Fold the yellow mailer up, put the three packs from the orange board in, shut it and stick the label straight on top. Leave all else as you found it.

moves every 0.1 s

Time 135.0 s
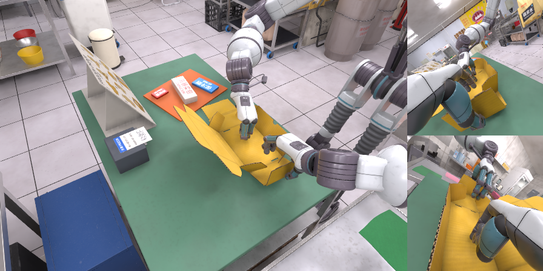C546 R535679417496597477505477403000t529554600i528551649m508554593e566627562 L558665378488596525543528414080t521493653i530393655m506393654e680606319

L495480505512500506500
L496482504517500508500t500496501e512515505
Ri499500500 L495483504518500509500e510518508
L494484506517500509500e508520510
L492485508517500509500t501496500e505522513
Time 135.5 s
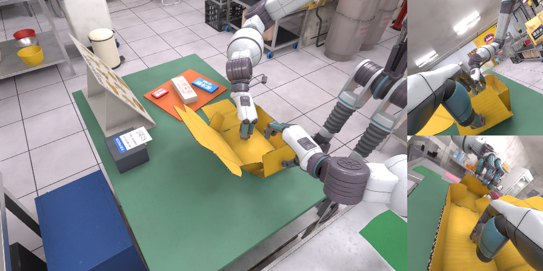C546 R535679417496597477505477403000t529554600i528550649m508554593e566627562 L556653382475582550537557426078t521492654i530393655m506393654e684613322

Ri499500500 L492489510516500508500
L491491512514500507500
Ri499499500 L490494514512500506500
L488495517511500505500
L489497517509500504500
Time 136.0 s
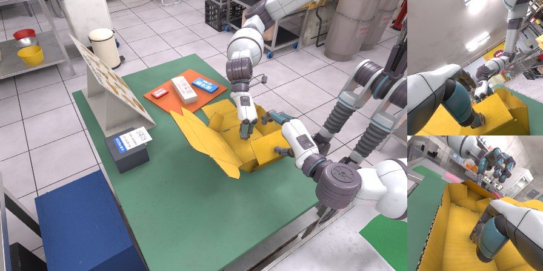C546 R535679417496597477505478403000t529554600i528550650m508554593e566627562 L552647390467566567529575441076t522490653i530393655m506393654e684623329

L490499514507500503500t500499500
Ri499500500 L495502504
L501506493501500500500t500501500e504498498
Ri499500500 L507508481498500498500
Ri498501500 L510509474496500497500t500504500
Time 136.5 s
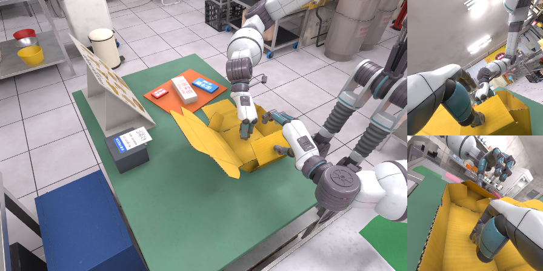C546 R535679417496597477505477403000t529554600i527551650m508554593e566627562 L553647387466565568529576442074t521487653i530393655m506393654e684625330

L512510473495500497500t500505500
Ri498502500 L510508475494500497500
L509506477494500496500t500503500e510485488
L509505478494500496500e509483488
Ri498501501 L506504483495500497500t500499500
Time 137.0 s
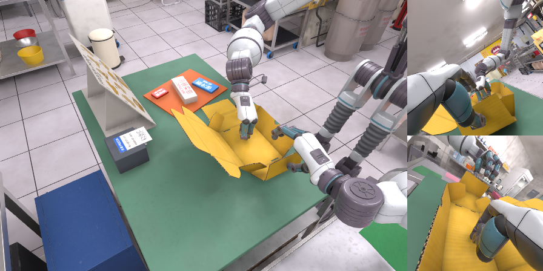C546 R535679417496597477505477403000t530554600i527551649m508554593e566627562 L560650375470573561533568434079t521492653i530393655m506393654e690618324

L502503491497500498500t500499500
Ri499500500
Ri499500500
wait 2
L497501500
hold
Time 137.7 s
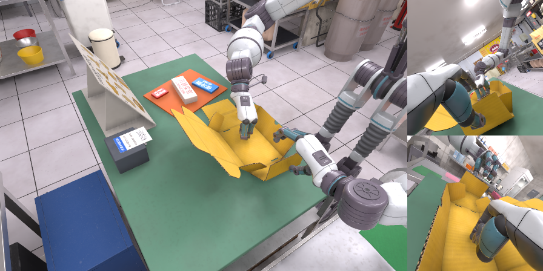C546 R535679417496597477505477403000t529554600i528550649m508554593e566627562 L560650374470575559533566433078t521492653i530393655m506393654e690616323

L497501499
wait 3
Lt500501500i500499500m500501500
Lt500506501i498493501m500516495
Lt500514500i495485500m501538476
Lt500517499i493485499m502548450
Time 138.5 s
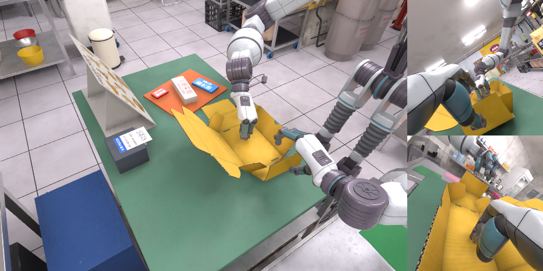C546 R535679417496597477505477403000t529554600i528550649m508554593e566627562 L560650374470575559533566433080t521495654i529388655m506403652e690616323

Lt500516498i494486497m502534447
Lm502514465
hold
Lm500500496
Lm500500498
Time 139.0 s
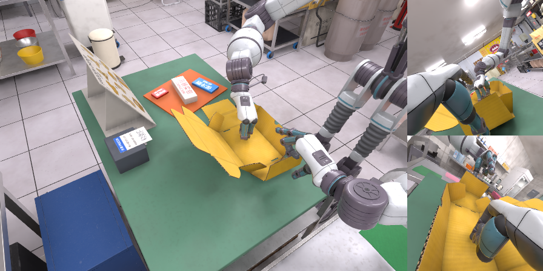C546 R535679417496597477505477403000t529554600i528550649m508554593e566627562 L560650374470575559533566433085t521514652i522371653m509446594e690616323

hold
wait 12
R499511504
R499499504
R500484504502503499500
R502470503503507498500i499499499
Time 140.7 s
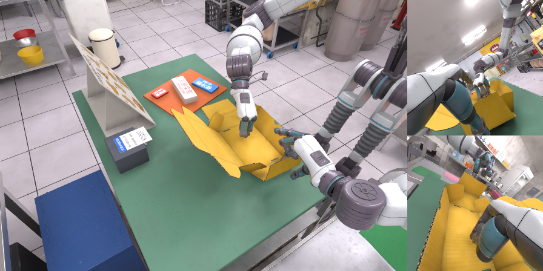C546 R535674419497598480502480402000t529554600i527552650m508554593e565626563 L559650373470575559533566433086t521514652i522371653m508446593e690616323

R507472504504511496500i499505502
R510484506505514494500i499507503
R509491506506516493500i499506503 L501504501
R507490506506516493500
R507491506506516492500i500502501
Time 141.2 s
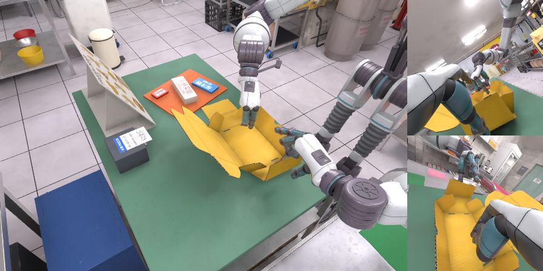C546 R539665422504599488474490404000t530554600i526559653m508554593e566626564 L559649373470575559533566433086t521514652i522371653m508446593e690616323

R508491506506516492500i500499500
R509491506507516493500i499500500e498502494
R508490506507516493500i500499500
R508489506507516493500
R508490506506516493500
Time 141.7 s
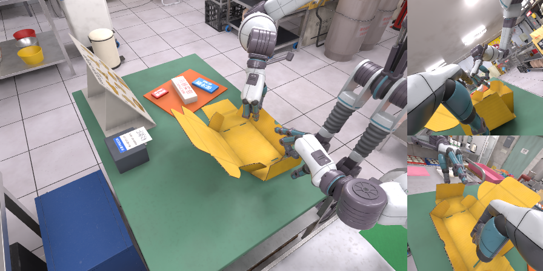C546 R544658425515599496447505416000t530554600i526559654m508554593e565628561 L559650373470575559533566433086t521514652i522371653m508446593e690616323

R508490506506515493500
R508491507507515493500
R508490507507515493500
R507490506506515493500
R506492504505512494500
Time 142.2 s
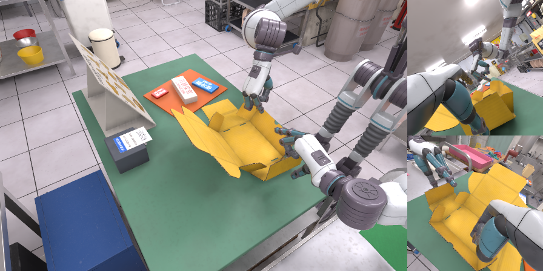C546 R548652428527596499427520435000t530554600i526559654m508554593e564629556 L559650373470575559533566433086t521514652i522371653m508446593e690616323

R505495503505509496500
R503498502503505498500
hold
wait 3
R501501500
R503501501
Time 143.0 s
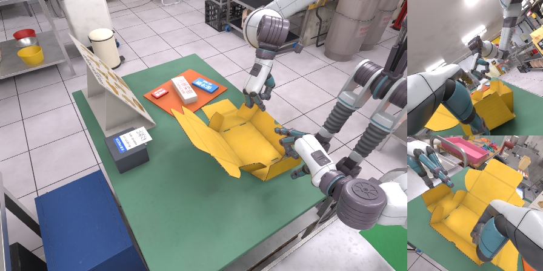C546 R549651429529596501424524440000t530554600i526559654m508554593e564630554 L559650374470575559534566433086t521514652i522371653m508446593e690616323

hold
hold
R500500500
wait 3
Rt500501505i499506502
Rt499497525i497525505
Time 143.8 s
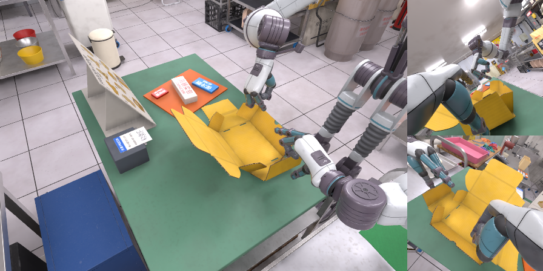C546 R550651429529596501424524440000t529555601i526561654m508554593e564630554 L559650374471575559534566433086t521514652i522371653m508446593e690616323

Rt495473548i496543505
Rt493444547i497553500
Rt494440527i498546494
Rt497457505
Rt499480497i500515496
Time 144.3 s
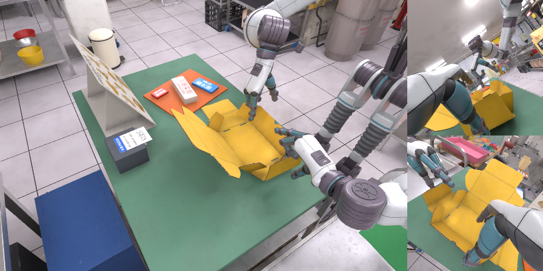C546 R550651429529596501424524440073t522495654i521621655m508554593e564630554 L559650374471575560534566433086t521514652i522371653m508446593e690616323

Rt499491498
hold
hold
hold
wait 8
R501512496501502498500
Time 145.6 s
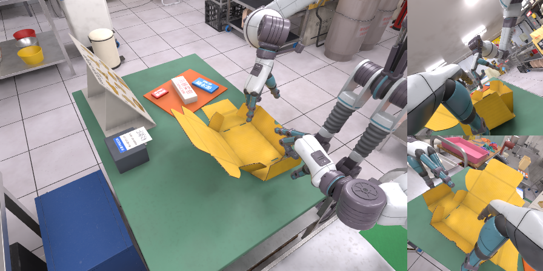C546 R550651429529596501424524440086t521486652i522629653m508554593e564630554 L559650374471575560534566433086t521514652i522371653m508446593e690616323

R501524493502504497500
R502533491503504496500
R501534491503504497500
R501529494
R500523498500502500500
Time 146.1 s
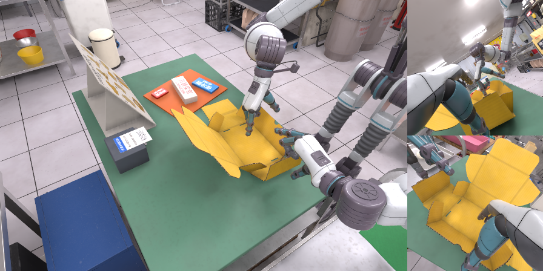C546 R551666425535594503422531446086t521486652i522629653m508554593e568636549 L559650373471575560534566433086t521514652i522371653m508446593e690616323

R500518500
R500519500
R500518500
R501517500
R500511500
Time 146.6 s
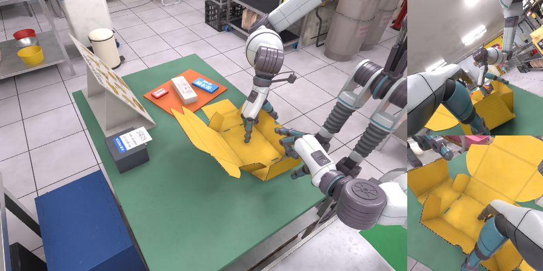C546 R551674425534594501421529446087t521484651i521628653m508554593e571638551 L559650374470575559533566433086t521514652i522371653m508446593e690616323

Rt500502501
Rt500504501
Ri500501500
Rt500507503
Rt500510504
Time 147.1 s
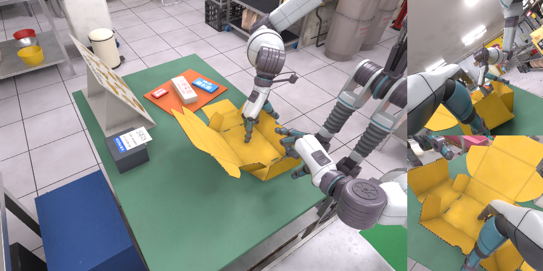C546 R551675425533595500421528446091t521480649i521629653m508554593e571638552 L560650374471575560534566433086t521514652i522371653m508446593e690616323

Rt500511504
Rt500511503i500502499
hold
Rt500511503i501502499
hold
Rt500509503
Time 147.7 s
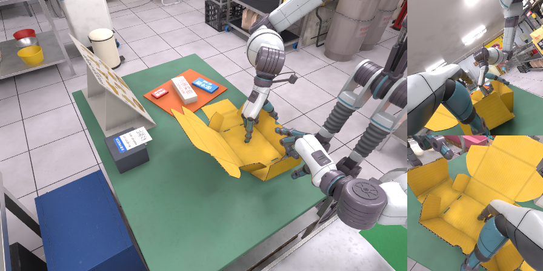C546 R551675425533595501421528446085t522485651i522628653m508554593e571638552 L560650374471575560534566433086t521514652i522371653m508446593e690616323

R500507500
Rt499510503i500504499
hold
Rt499512504
Rt499512503
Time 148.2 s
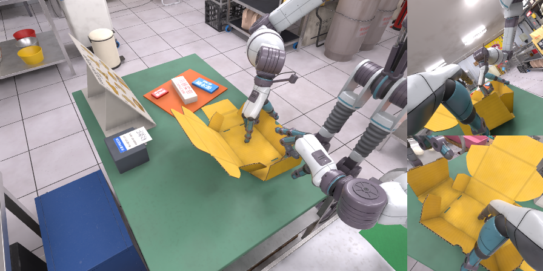C546 R551675426533594501421528446088t522484651i522630652m508554593e571638551 L560650374470575559533566433086t521514652i522371653m508446593e690616323

Ri500501499 Lt500499500i500503501
R497510498502500498500t500505502i500495502 L504499491498497499500t500496501i500511502
R495513497503500496500t500504502i499491503 L514495478495492497500t500493502i500514502
R495514497i499489502 L519493469493492496500t500491501i500513501
R497515498504500495500i500488501 L518495467493496495500t500489501i500511500e522475486
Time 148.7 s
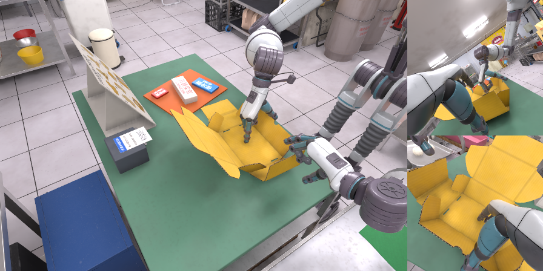C546 R550674424533594501421529446088t521481650i521625654m508554593e571638550 L565648366468579552541561432072t522507653i522385655m508446593e698611320

R497516498505500494500i500488501 L514498469494499495500t500489500i500510500
R497516499505500493500i501485501 L511498470494500496500t500490500i500511500
R498517499505500493500i501483501 L510500474495501497500t500490500i500505500
R499517500506500493500t501514505i501490502m500500499 L509500478496501497500t500490500i500504500
R500517500506500493500m500500497 L506501482497500497500t500490500i500503500
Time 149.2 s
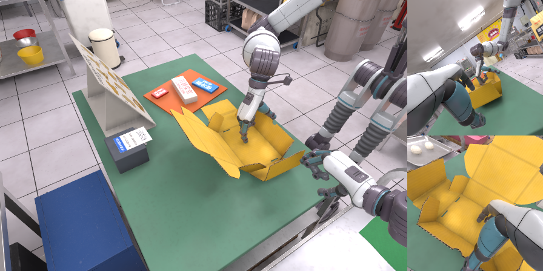C546 R547674423536593503422532446088t521478649i521618654m508555593e569638547 L573648351474586543545551426047t522489654i522398655m508446593e704603316

R500517500505500493500 L503502487497500498500t500499500i500506500
R500518500505500493500m500500497 L501503492t500489499i501517498m500500497
R500519500505500493500 L498504496t500500499i499500500m500500501
R500520499505500493500 L497506499t500498500i500498500m500500501e499499499
R500520499506500493500 L496508501i499491501e499500500
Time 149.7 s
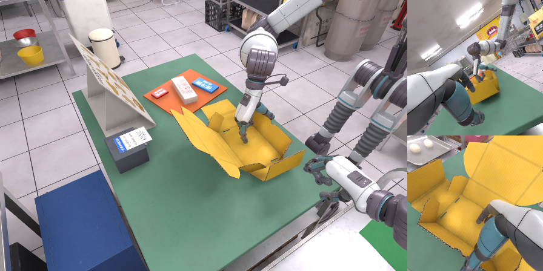C546 R545674422539592505423535447084t521479649i521612655m508555589e567638544 L574650349475587542545549425039t522484653i522403655m508446593e704602315

R500520500506500493500 L496510501501500501500e499504502
R501521500505500493500 L495512501503500501500e498508504
R502521501 L495514502504500502500
L495514503504500502500
R504521502 L495516502504500503500
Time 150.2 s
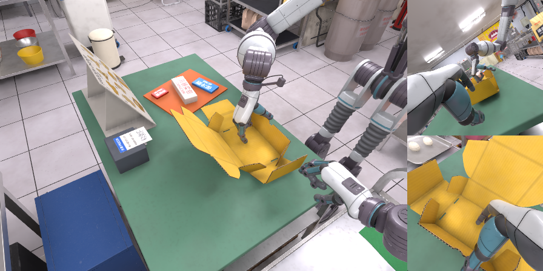C546 R544674421541591506424538447082t520479649i522609655m508555589e566637542 L573657351472584547544554428041t521484654i521400655m508446593e703607318

L495517503505500504500
L496515502
L496507500502499501500
hold
hold
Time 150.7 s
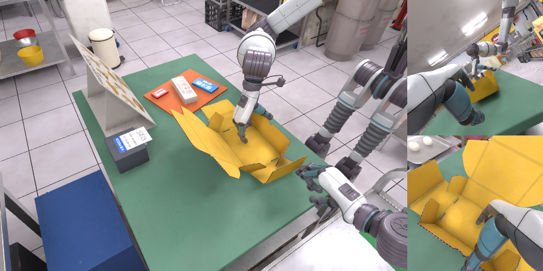C546 R544674421541591506424538447082t520479649i522608655m508555589e566637542 L572661352469581550542559431041t521484654i521400655m508446593e702612320

L498501499
hold
hold
L498501498
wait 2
L497501500t500498500
L493505506503500502500t500495500i500504500
L489509514507500504500t500491500i500507500e493514508
L487509519509500505500t500489500i501510500
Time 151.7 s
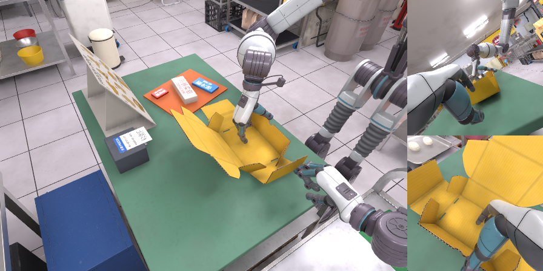C546 R544674421541591507424538447082t520479649i522608655m508555589e566637542 L571661354468579552541561433037t521481654i521402655m508446593e701615322

L487505519508500505500t500497499i500504499
L486503521508500505500t501487498i502514498m500500497
L485500522508500505500t500500499i500503500m500500499
L485500524507500504500t500499500i500501500
L484500524507500504500t500490498i501509498m500500499e492524518
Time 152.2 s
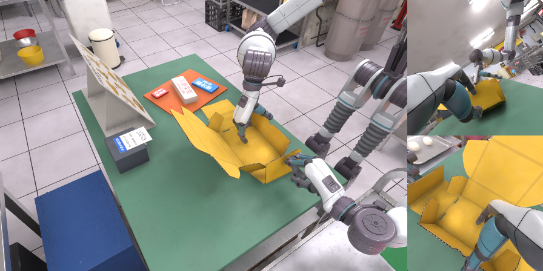C546 R544674421541591506424538447082t520479649i521609655m508555589e566637542 L564662367461566564535575444021t522471652i523414654m509446592e697625329

L485501523506500504500t502479495i503520495m500500496e492524519
L486502523504500502500t501482496i502516496
L487499519t499511503i498487503m500500503
L488499517499500499500t498521505i497481505m500500503
L489501517497500498500t498527506
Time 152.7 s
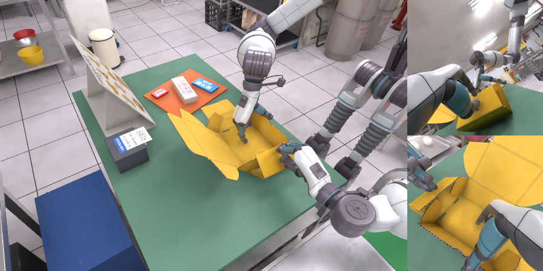C546 R544674421541591507424538448082t520479649i521609655m508555589e566637542 L558659378459561567532579448002t523454649i523416654m509446591e693631334

L489505517496500497500t497529505m500500502
L488509517496500496500t497531505
L489511517495500496500t497535505m500500501e493495496
L490512515494499496500t497539505
L492513511494499496500t497543505
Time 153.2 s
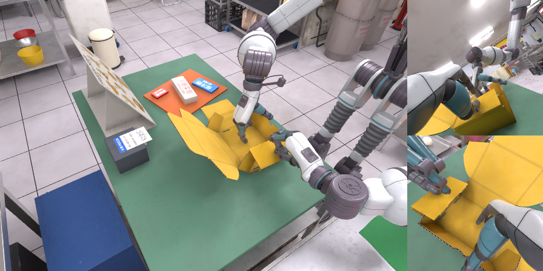C546 R544674421541591506424538447082t520479649i521609655m508555589e566637542 L555656385462569562536572441006t523455649i522412655m509446593e690627331

L493516508495500497500t497545504
L495517505496500498500t497546504
L496519503497500498500t497548504
L496521502498500498500t498549503
Lt498551503
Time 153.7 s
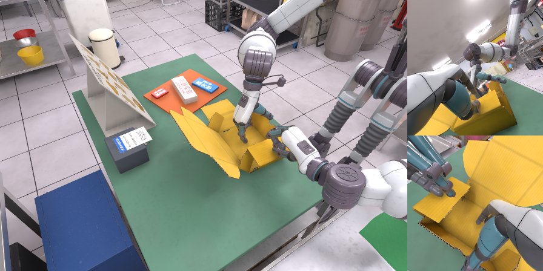C546 R545674421541591506424538447082t520480649i521610655m508555589e566637542 L554656387465574557539567437007t522457649i522412655m509446593e688624329

Lt498553502
Lt498553502
Lt499554502
Lt501553502
Lt500551502
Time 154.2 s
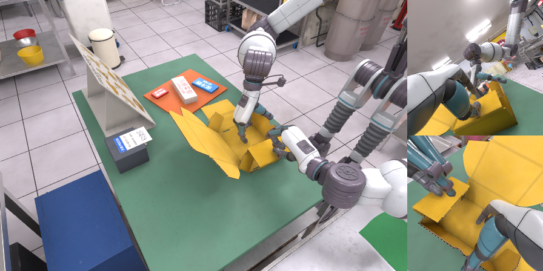C546 R545673421541591506424538447082t520480650i521610655m508555589e566637542 L553656387465574557539567437011t522460649i522412655m509446593e688624329

Lt500550502
Lt501549502
hold
Lt502548502
Lt503548503
Lt503547503
Lt503546503
Lt501546502
